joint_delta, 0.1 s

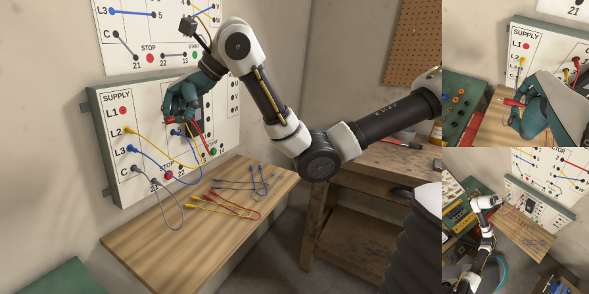R joints 50 14 98 1 -109 56, 589 -329 379, 31 33 -89, 61 -79 -8, 1, tips 16 35 106, 19 56 108, 7 45 62, -10 42 56, -22 41 51. Torso joints 448. Base. Camera 568 190 549, -15 -90 -41, -99 17 -2

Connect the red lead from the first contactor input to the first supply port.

R511504473511506602499t503515493i503486491m500499501r500500500l500500500 B500500500
